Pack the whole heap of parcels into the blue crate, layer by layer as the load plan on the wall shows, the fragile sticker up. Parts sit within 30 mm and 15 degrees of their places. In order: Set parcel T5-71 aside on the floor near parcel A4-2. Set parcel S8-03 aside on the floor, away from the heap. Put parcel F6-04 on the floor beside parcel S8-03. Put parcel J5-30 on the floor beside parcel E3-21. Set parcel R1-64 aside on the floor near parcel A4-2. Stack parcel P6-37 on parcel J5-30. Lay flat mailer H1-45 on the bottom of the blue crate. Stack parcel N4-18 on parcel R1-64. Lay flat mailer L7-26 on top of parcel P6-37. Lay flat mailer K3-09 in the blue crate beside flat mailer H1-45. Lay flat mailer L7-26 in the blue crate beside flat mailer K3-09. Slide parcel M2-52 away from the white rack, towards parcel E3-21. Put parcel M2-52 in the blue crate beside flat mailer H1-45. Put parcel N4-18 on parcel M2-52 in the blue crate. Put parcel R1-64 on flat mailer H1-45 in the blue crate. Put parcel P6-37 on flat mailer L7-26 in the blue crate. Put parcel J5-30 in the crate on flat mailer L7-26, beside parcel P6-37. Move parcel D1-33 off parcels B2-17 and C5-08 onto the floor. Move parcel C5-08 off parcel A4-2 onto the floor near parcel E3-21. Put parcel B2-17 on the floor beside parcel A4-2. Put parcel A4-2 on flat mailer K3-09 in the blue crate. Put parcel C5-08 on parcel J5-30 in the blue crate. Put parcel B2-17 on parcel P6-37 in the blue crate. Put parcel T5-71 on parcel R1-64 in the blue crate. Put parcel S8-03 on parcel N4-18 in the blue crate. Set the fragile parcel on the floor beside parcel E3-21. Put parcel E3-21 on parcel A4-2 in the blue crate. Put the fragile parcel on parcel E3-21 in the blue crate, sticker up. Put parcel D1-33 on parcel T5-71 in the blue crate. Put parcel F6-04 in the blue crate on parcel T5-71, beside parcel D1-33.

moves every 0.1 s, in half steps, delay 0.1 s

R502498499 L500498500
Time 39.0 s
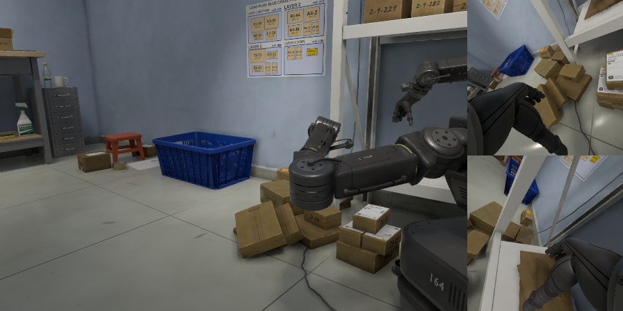C513 R660544578500600500486500599081t513490603i518589604m503590605r489590602l476588586e732497520 L565582519500600500514500401080t513510603i518411604m503410605r489410602l476412586e542555428

B499504500
B497514499
B494529497
L499500498 B491542496
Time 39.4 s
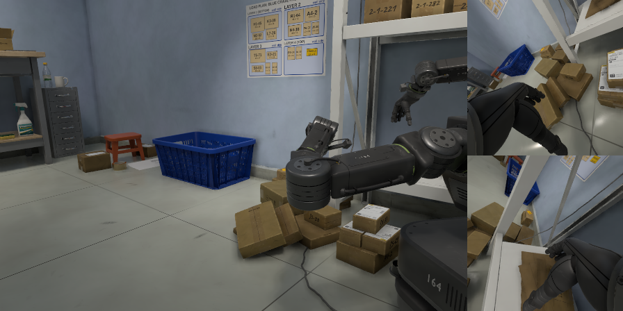C513 R657544576500600500486500599081t513490603i518589604m503590605r489590602l476588586e730497520 L562581518500600500514500401080t513510603i518411604m503410605r489410602l476412586e540555427

B488553496
B487559495
B487561495
B487559495
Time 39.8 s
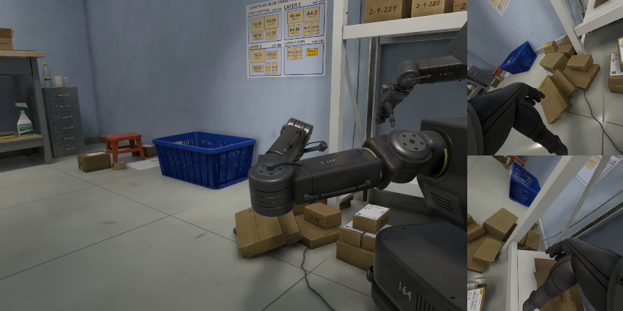C513 R637544569500600500487500599081t513490603i518589604m503590605r489590602l476588586e711497511 L542582511500600500513500401080t513510603i518411604m503410605r489410602l476412586e520555421

B488553495
B490544496
R502500499 B493532497
B496518499
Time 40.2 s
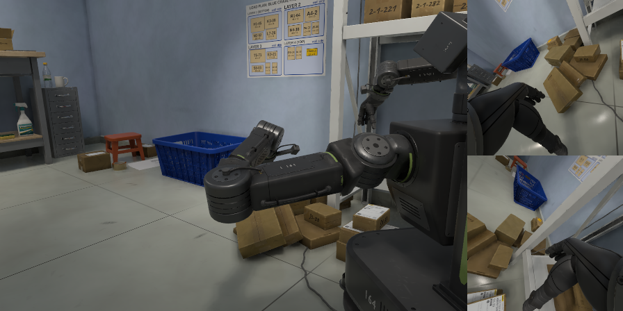C513 R619544561500600500489500599081t513490603i518589604m503590605r489590602l476588586e691497503 L523582505500600500511500401080t513510603i518411604m503410605r489410602l476412586e498555415

hold
hold
hold
hold
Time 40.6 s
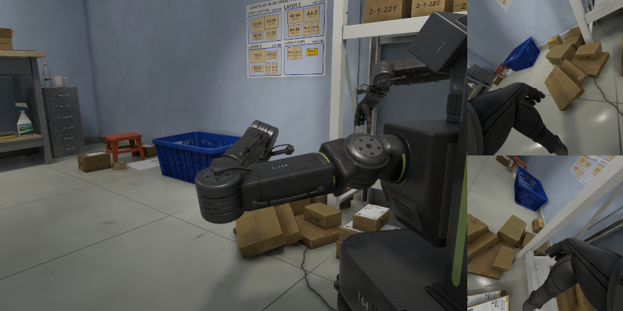C513 R617544561500600500489500599081t513490603i518589604m503590605r489590602l476588586e687497501 L520582505500600500511500401080t513510603i518411604m503410605r489410602l476412586e494555414

hold
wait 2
Lt509492502i501494497m500497500
Lt534471500i504484492m500487497r499493498l499498499
Lt547444486i509472481m501471489r496483492l494493495
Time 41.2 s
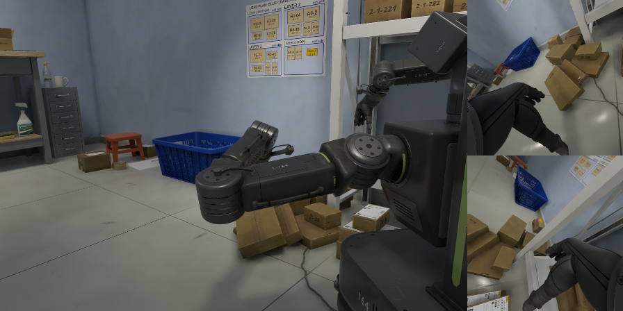C513 R616544560500600500489500599081t513490603i518589604m503590605r489590602l476588586e686497501 L520582505500600500511500401080t518506605i518409603m503409605r489410602l476412586e494555414

Lt536430470i510473478m501469485r494476486l489488489
Lt514445471i507483484m501475483r493476482l488488488
Lt498468482m501486488r495484486l489490488
Lt497488492i501495494m501492491r497490490l492494491
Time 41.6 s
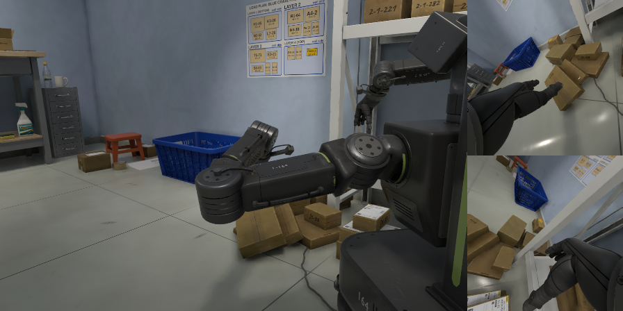C513 R616544560500600500489500599081t513490603i518589604m503590605r489590602l476588586e686497501 L520582505500600500511500401046t562436579i528381583m504374589r483382586l465401577e494555414

Lt497493495l495496494
Lt497496498l497498496
L501498502t498498499
L500500506504502501500
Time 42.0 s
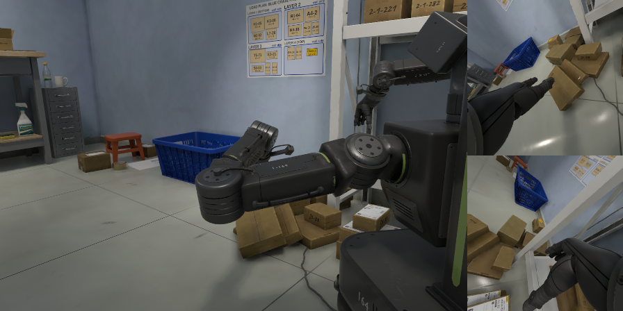C513 R616544560500600500489500599081t513490603i518589604m503590605r489590602l476588586e686497501 L520582505500600500511500401041t558427573i529377578m505368582r481377580l459397570e494555414

L501504515508502499500
L499506523515504499500e502512499
L499510534519506500500e501514502
L499512542525508500500e503522503
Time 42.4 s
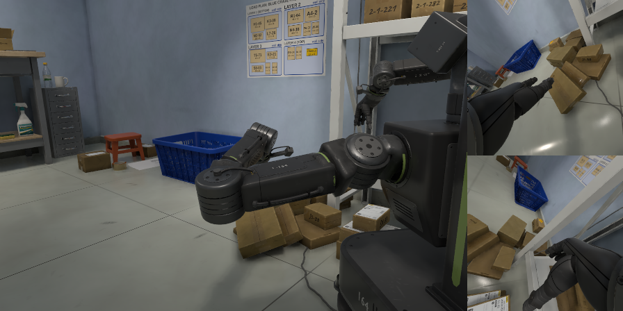C513 R616544560500600500489500599081t513490603i518589604m503590605r489590602l476588586e686497501 L520582507501600504510504401041t558427573i529377578m505368582r481377580l459398571e494555414

L502516550530512502500e504524505
L506518557537514502500e506530504
L512520561541518503500e506534506
L520522565546522506500e507538508
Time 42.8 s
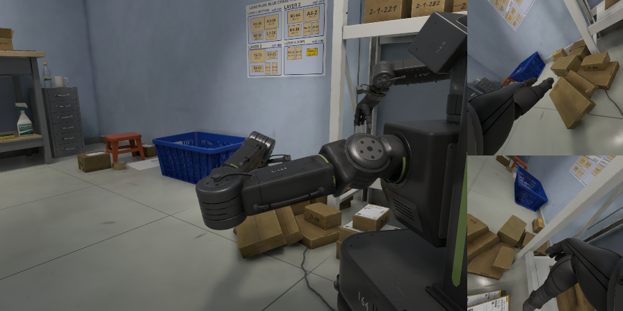C513 R616544560500600500489500599081t513490603i518589604m503590605r489590602l476588586e686497501 L520585515500598520504520402041t558427573i529377578m505368582r481377580l459398571e494558415

L529524568549528507500e506540513
L543526566554534509500e510544516
L561524562556542511500e511548520
L580522555562548515500e513552525
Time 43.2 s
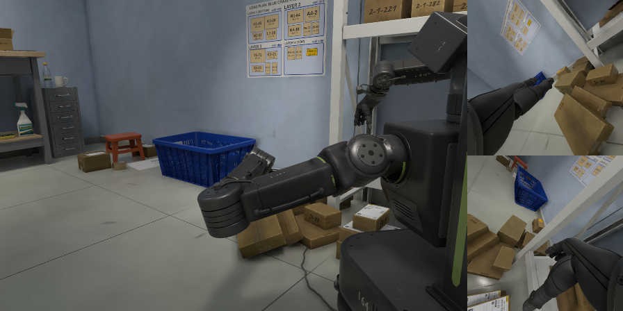C513 R616544560500600500489500599081t513490603i518589604m503590605r489590602l476588586e686497501 L525589527502590543489543411041t558427573i529377578m505368582r481377580l459398571e495564417

L599514549566556522500e512550536
L616502545572562533500e513552546
L630484541579566547500
L639466538586568560500
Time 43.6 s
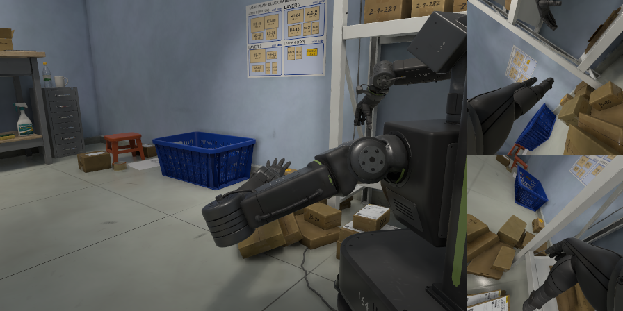C513 R616544560500600500489500599081t513490603i518589604m503590605r489590602l476588586e686497501 L539590536508571570460567437041t558427573i529377578m505368582r481377580l459398571e497572421

L644452532593568570500
L647444524598566579500e510516598
L650446513601566582500e510504604
L652452500603568586500e510492606
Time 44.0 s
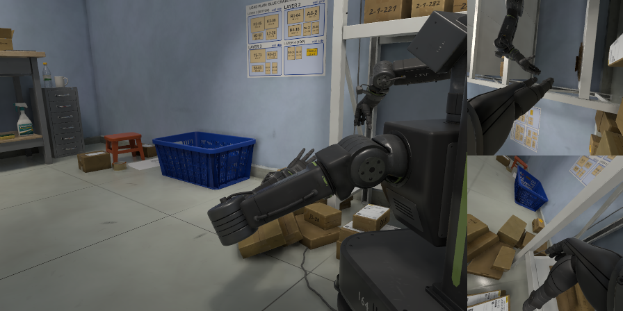C513 R616544560500600500489500599081t513490603i518589604m503590605r489590602l476588586e686497501 L561582542517535592422562491041t558427573i529377578m505368582r481377580l459398571e499577433

L651466485604570590500e511478608
L642484471605572591500e511464608
L628504461603574594500e512452604
L606522458600576595500e512438599
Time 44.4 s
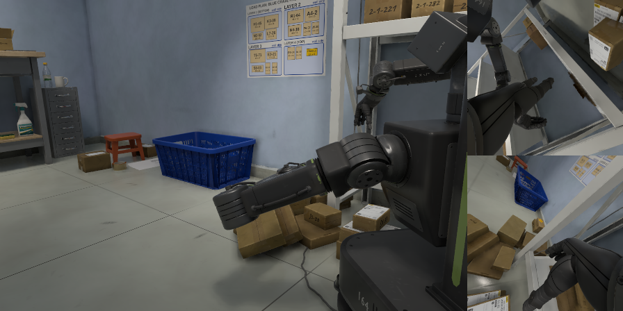C513 R616544560500600500489500599081t513490603i518589604m503590605r489590602l476588586e686497501 L585576540544497590411510544041t558427573i529377578m505368582r481377580l459398571e501576449

L581540458595578595500e512426593
L552554461591576596500e513420584
L521564468582576595500e512410574
L490570478576572595500e513406563
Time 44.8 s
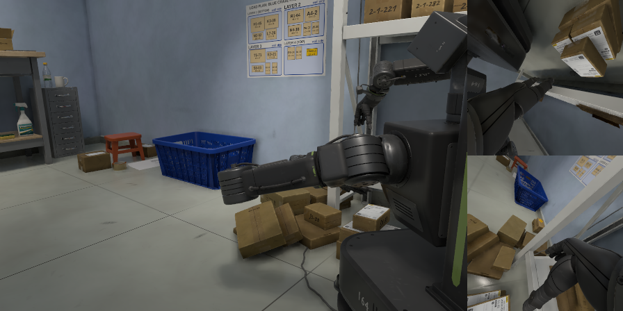C513 R616544561500600500489500599081t513490603i518589604m503590605r489590602l476588586e686497501 L599582532579488560445443562041t558427573i529377578m505368582r481377580l459398571e503566463

L463568489567568593500e513408552
L441564499560564590500e511406540
L420554508550558587500e511408532
L408542514543550583500e512414523
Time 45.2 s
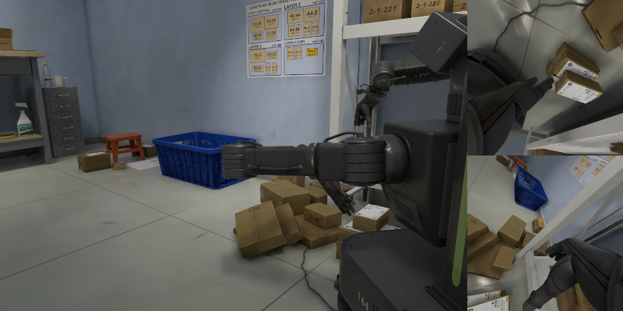C513 R616544561500600500489500599081t513490603i518589604m503590605r489590602l476588586e686497501 L594593529595515527502410543041t558427573i529377578m505368582r481377580l459398571e504552472

L399530519534544577500e512422517
L399518521528538571500e510430509
L403508520523532562500e511436507
L412502519518524553500e509444503
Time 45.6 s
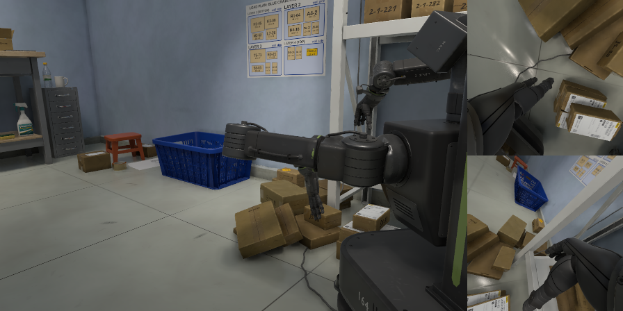C513 R616544560500600500489500599081t513490603i518589604m503590605r489590602l476588586e686497501 L579599531587548510546413520041t558427573i529377578m505368582r481377580l459398571e506540474

L425496517515518544500e506454498
L441494513510514535500e506466500
L460494507506510523500e504478501
L478496503
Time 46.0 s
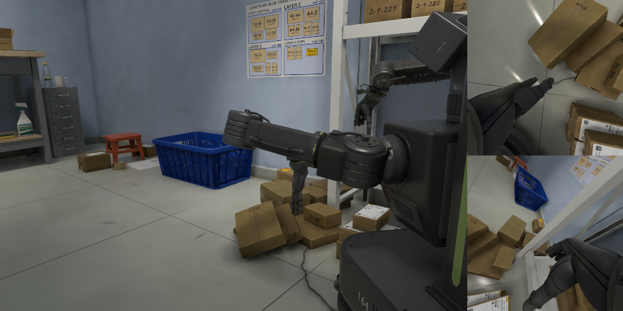C513 R616544560500600500489500599081t513490603i518589604m503590605r489590602l476588586e686497501 L567600534574566506566425507041t558427573i529377578m505368582r481377580l459398571e506532474

hold
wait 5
L502496499
hold
hold
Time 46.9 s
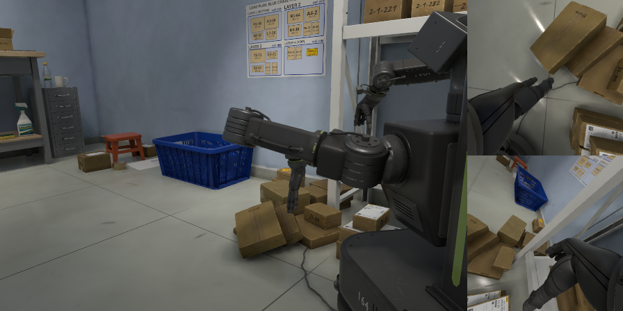C513 R616544560500600500489500599081t513490603i518589604m503590605r489590602l476588586e686497501 L565600534572569505569428506041t558427573i529377578m505368582r481377580l459398571e507531474

hold
hold
Rt506504501i501504499m500501500
Rt527520502i503513494m500510498r499504499l499501500
Rt545548491i507525485m501526491r497516493l495505497
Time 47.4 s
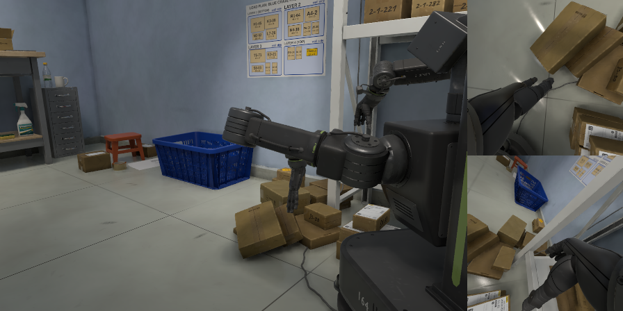C513 R616544560500600500489500599081t516492604i518590604m503590605r489590602l476588586e686497501 L565599534572569505569428506041t558427573i529377578m505368582r481377580l459398571e507531474

Rt540571473i509528478m501535482r494525486l490510492
Rt520563469i508519483m501530480r493524483l486514486
Rt500540477m501517485r495517485l488512486
Rt495515491i502506492r497511489l492507490
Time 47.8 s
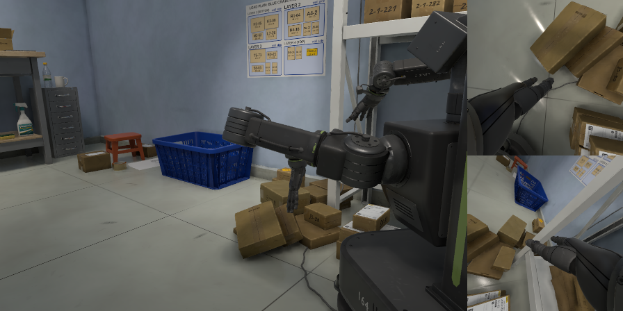C513 R616544561500600500489500599048t563562580i528618585m504628587r483616587l465599577e686497501 L565599534572569505569428506041t558427573i529377578m505368582r481377580l459398571e507531474

Rt495506497
Rt498503498m500501499
R499504498499502503500
R499518496492510509500l499502497
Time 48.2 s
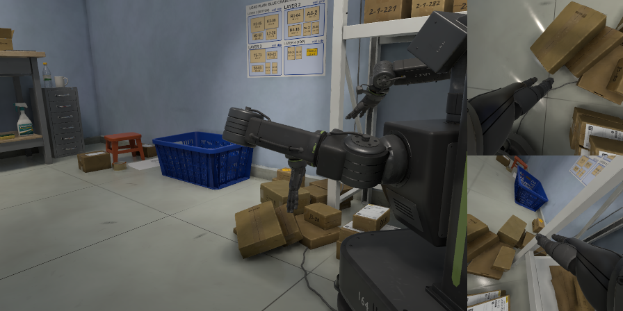C513 R616544560500600500489500599041t558572573i528620582m505632582r481624579l460602572e686497501 L565599534572569505569428506041t558427573i529377578m505368582r481377580l459398571e507531474

R495546491484524520500
R490578484473542532500e508546531
R486608477460562543500e511566540
R485632467450582551500e514584548
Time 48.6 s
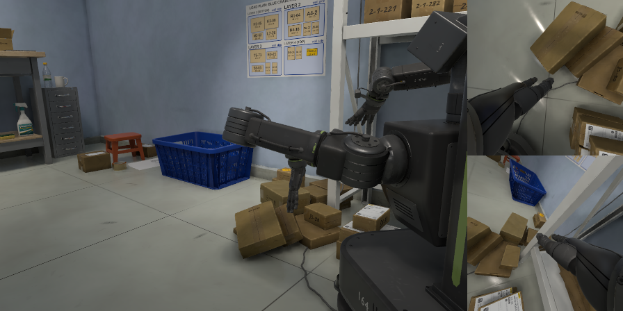C513 R615552559489599492502509600041t558573573i528620581m505632582r481624579l459603571e687499503 L565599534572569506569428506041t558427573i529377578m505368582r481377580l459398571e507531474

R486650458441598551500e517596549
R489658449436610549500e520606546
R495656441432616542500e522610541
R500648437433616533500e522610533
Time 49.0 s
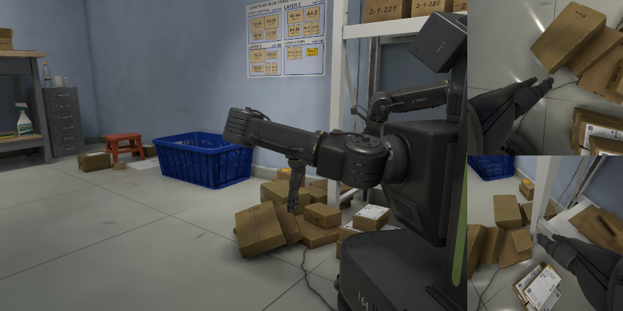C513 R612574552454586478542543580041t558573573i528620581m505632582r481624579l459603570e690513510 L565599534572569506569428506041t558427573i529377578m505368582r481377580l459398571e507531474

R504632435439608525500e521602525
R507612441446594516500e518590517
R508586449456576508500e512568511
R507558464470552504500e506546506
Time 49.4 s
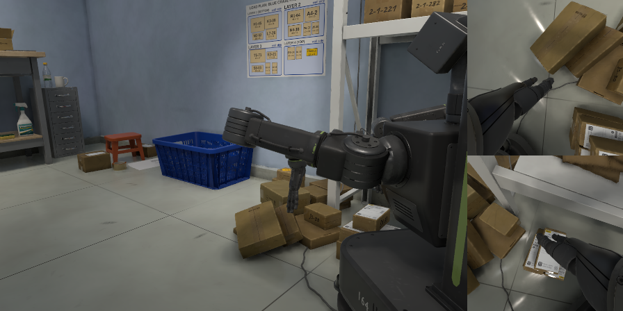C513 R611594543432572485566569530041t558573573i528620581m505632582r481624579l459603570e693528515 L565599534572569506569428506041t558427573i529377578m505368582r481377580l459398571e507531474

R505532477482530502500e501526504
R503514491492514501500e501514502
Re503510501
hold
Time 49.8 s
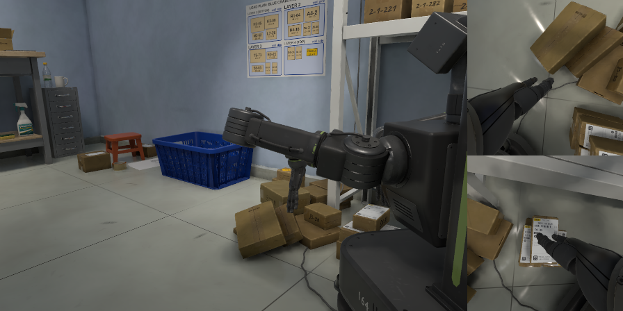C513 R612600540429569490569572510041t558573573i528620581m505632582r481624579l459603570e694534515 L565599534572569506569428506041t558427573i529377578m505368582r481377580l459398571e507531474

hold
hold
hold
R500490500e498492501 L500490500e503492501
R500476500e498478501 L500476500e501478502
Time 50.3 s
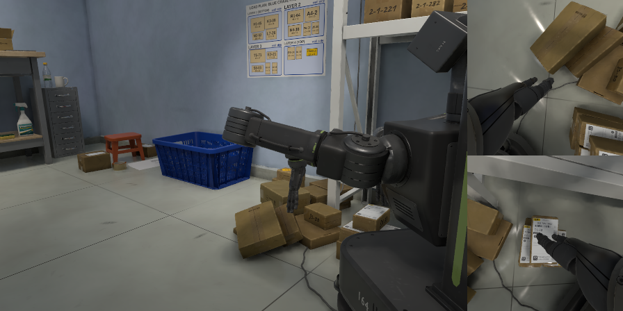C513 R612600540429569490569572510041t558573573i528620581m505632582r481624579l459603570e694535515 L565599534572569505569428506041t558427573i529377578m505368582r481377580l459398571e507530474

R500464500e498464501 L502464499e501464502
R500462500e498462501 L502462499e500462500
R501474497 L502474499
hold
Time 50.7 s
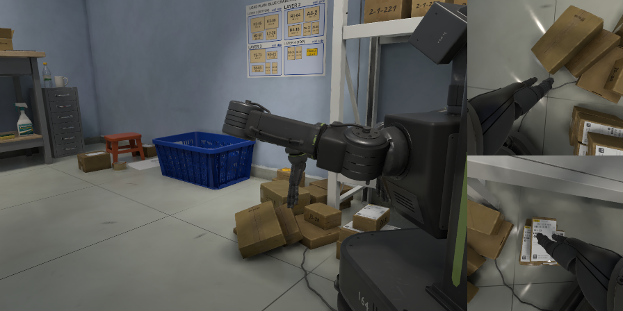C513 R612595540429569490569572510041t558573573i528620581m505632582r481624579l459603570e694530515 L565595534572569506569428506041t558427573i529377578m505368582r481377580l459398571e507526474

hold
R500496500
hold
hold
hold
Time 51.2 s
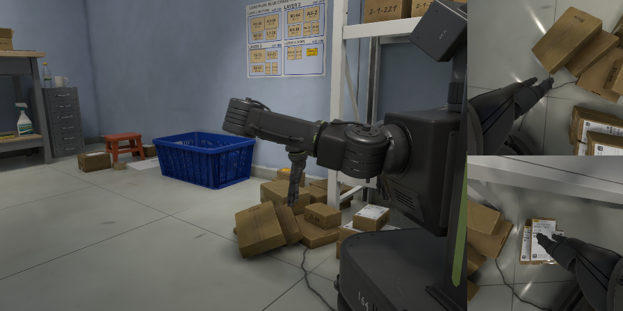C513 R612594540429569490569572510041t558573573i528620581m505632582r481624579l459603570e694529515 L565594534572569505569428506041t558427573i529377578m505368582r481377580l459398571e507525474

R493500504504500499500t500501500i500502497m500499501 L501506504504500501500i500501501m500501501r500500499l500499498
R482502510509500495500t499501500i500501498m500498502r500499502l500500499 L503518509510500499500i500502502m500503504r500501501l500500499
R464506518518500490500t497502499i500499501m500497504r500497504l500499501 L508538523518502496500i500501500m500502503r500499499l500498498
R446510527527500487500i500499501m500495506r500496505l500499501 L511556534528502495500t498499500i500502503m500504505r500499499l500499499
R429518534534500482500t496503499i500498502m500493508r500496505l500499501 L518570547534500493500t497498499i499506507m500505506r500501501l501500500
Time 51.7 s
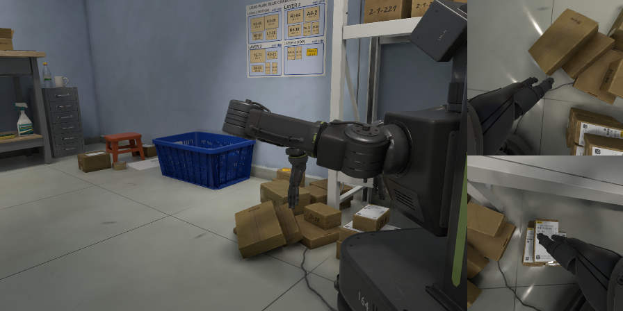C513 R609595542431572493571569514037t556575572i528618584m505630585r481622581l459601573e691528516 L565597536573568509568427502039t558427573i529379580m505370585r481378582l459398572e507526475

R420524539538500481500t496503498i500499501m500494506r500497503l500499501 L520576554539496491500t495496499i499507508m500506506r500503503l500502502
R417530541540498480500t496503499i500499501m500494506r500497503 L524576557539494491500t496497498i499507507m500507507r500504504l500503503
R420534538538496481500t497502499i500499500m500494505r501496503l500499500 L523570556537490492500t496497498i499506505m500506506r501506505l501504504
R434530531533496485500i500499501m500493506r501494505 L520554546531490492500i499506505m500508506r501507507l501504505
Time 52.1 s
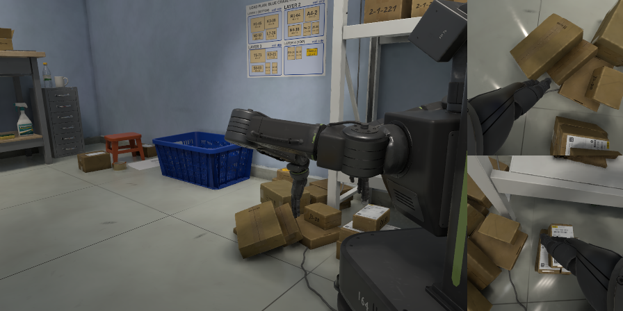C513 R597599548439579507577558526028t551578571i528615588m505622593r481617587l460599576e676527518 L569609545575562522565425488028t553423571i528386588m505378593r481381585l459400574e508532478

R452522520524498490500i500498501m500492505r501493506l500499500 L513538533523492494500t498499499i499507505m500507505r501508507l502505505
R472512511515498495500i500499501m500491506r501491507l500499500 L509520520t505504502i500497498m500497497r500501501l500502501
Ri500499500m500492505r501491506 Lt507505503
R494502502504500499500t507495502i500504496m500509493r499505496l500501499 L501502504504498499500t506504502i501495496
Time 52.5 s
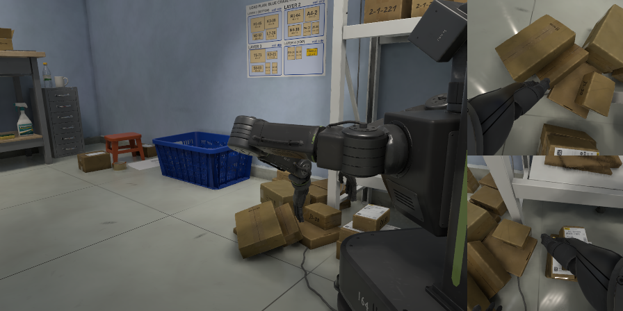C513 R590602552443581516580549534020t551579570i527611591m505611601r483608594l461595579e663529518 L571615551576556532563425482025t553423571i527390591m505381596r482388591l461405578e510537480

Rr499508494
R500500500
hold
hold
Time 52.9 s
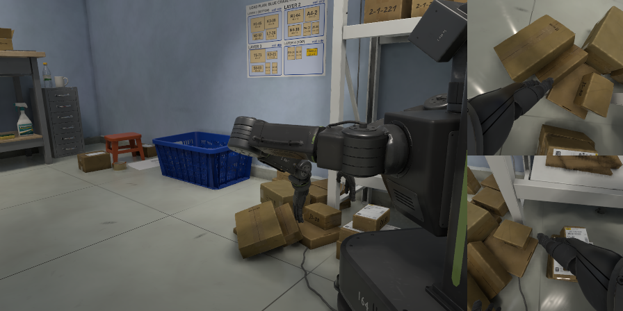C513 R589603552444581517580549535031t557574572i527613590m505621593r482614589l461595579e662529518 L571615551576555533563425481031t557426573i528387589m505378593r482386589l460404577e510538480

hold
R502498499
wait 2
R502498499 B501502500
L502498499 B504510499
B508521497
B512532495
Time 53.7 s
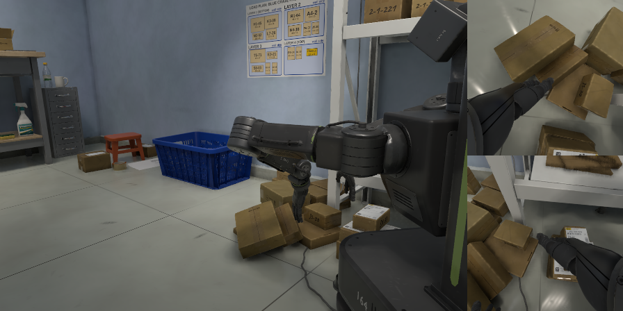C513 R588603553443581517580549534031t557574572i527613590m505622593r482614589l461595579e661529518 L570615551576556533563425481031t557426573i528387589m505378593r482386589l460404577e509538481

B515541493
B519550492
B522557491
B523561491
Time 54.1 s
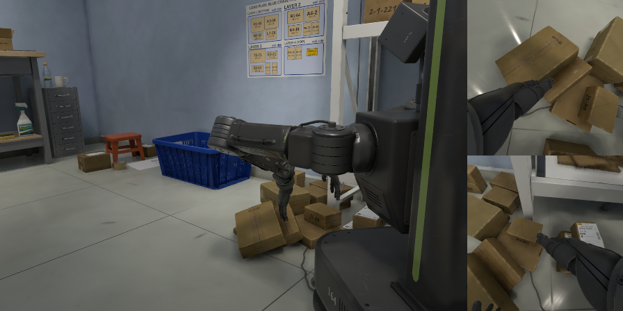C513 R574603557444581518581549533031t557574572i527613590m505622593r482614589l461595579e646529522 L555615557577556532563425480031t557426573i528387589m505378593r482386589l460404577e493538487

B524564490
B524564490
B524563490
B523559491
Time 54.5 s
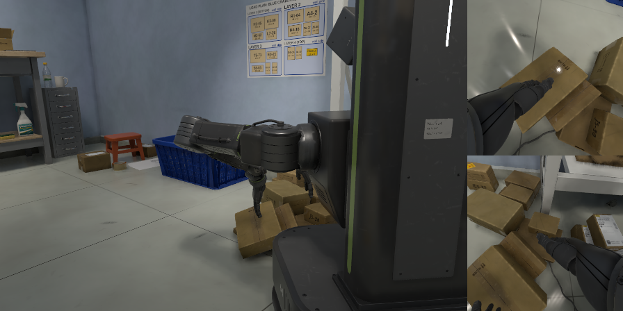C513 R551603566445581519582549531031t557574572i527613590m505622593r482614589l461595579e621529528 L532615566578555530562425478031t557426573i528387589m505378593r482386589l460404577e468538498

B521554492
B517546493
B514538494
B510528495
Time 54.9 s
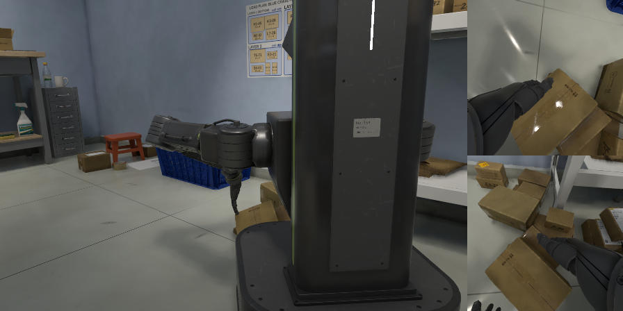C513 R531603574445581521583549529031t557574572i527613590m505622593r482614589l461595579e601529534 L512615574579555528561424477031t557426573i528387589m505378593r482386589l460404577e446538508

B506517497
hold
hold
hold
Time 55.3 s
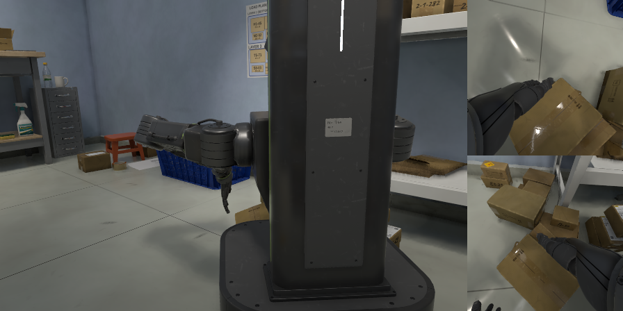C513 R524603577445581521583549528031t557574572i527613590m505622593r482614589l461595579e593529536 L505615577579555527561425476031t557426573i528387589m505378593r482386589l460404577e439538512

hold
hold
hold
R505514496 L505514496
R510530492 L510530492
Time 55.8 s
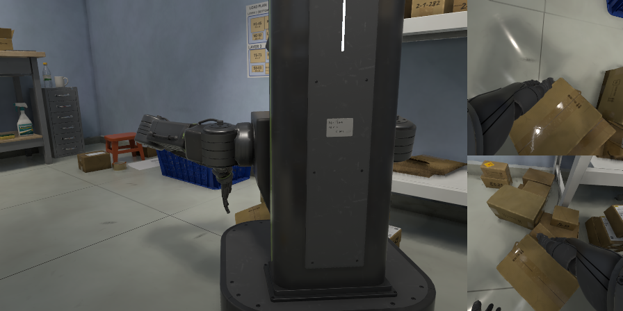C513 R524603576445581521583549528031t557574572i527613590m505622593r482614589l461595579e593529536 L505615577579555527561425476031t557426573i528387589m505378593r482386589l460404577e439538512

R510552492 L512552492
R507568496 L509568495
R505584496 L506582498
R506592500 L504592501
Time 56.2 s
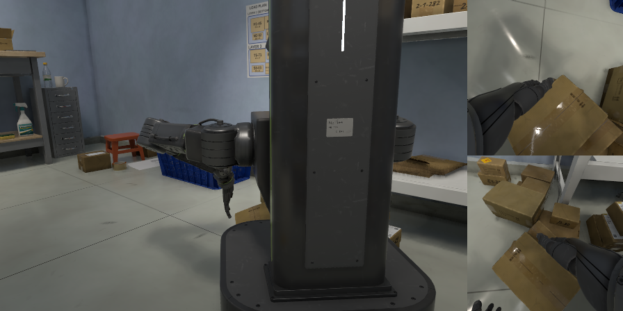C513 R525609576445581521583549528031t557574572i527613590m505622593r482614589l461595579e594533537 L507621576579555527561425476031t557426573i528387589m505378593r482386589l460404577e441541513

R511592503e496572499 L509592501
R515586506e503574497 L514586504
R516574505 L516574505
R517560507i501504496m500499501l499503497 L517560507498500501500m500501501l500500501
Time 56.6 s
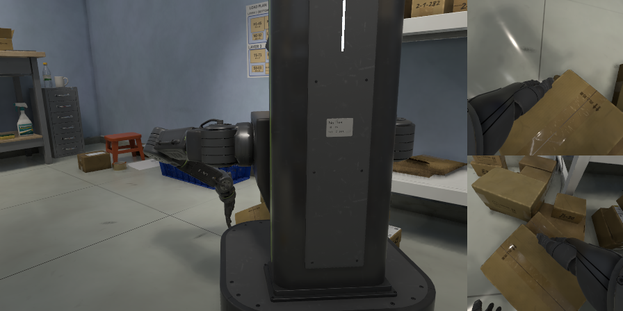C513 R526623576445581521583549528031t557574572i527613590m505622593r482614589l461595579e592543537 L508635576579555527561424476031t557426573i528387589m505378593r482386589l460404577e445550516

R514542504i501502498l500502498 L513540506
R509526503i500499500m500497503r500497502l500499500 L512522504i500502501m500502502r500503503l501504503
R501514502i499495504m500496504r501496503l501497502 L513508502i499504503m500504503r501504503l501503502
R494508500i499495503m500495504r501495504l501496502 L517498501i499504503r501505504l501503502
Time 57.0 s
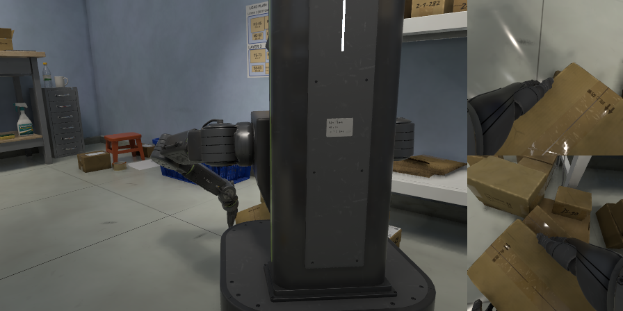C513 R528631577445581521583549528031t557574572i528613589m505620594r482614590l461595579e593549536 L510643577579556526561424477030t557426573i528387589m505379594r482387590l461405579e449555518

R489504499i499496502m500496503r501493505l501496502 L519494500i499507505m500504503r501506504l501504503
R489502499i500496501m500495503l500501498 L519492500i500502501r500501501l500501501
Ri501508493m500501499r499500500l498506494 L516492499i500501501r500501501l501503502
R491500499t499501500i501505495m500499500r500499501l499503496 Lt498498500i500503502m500503502r500503502l501505504
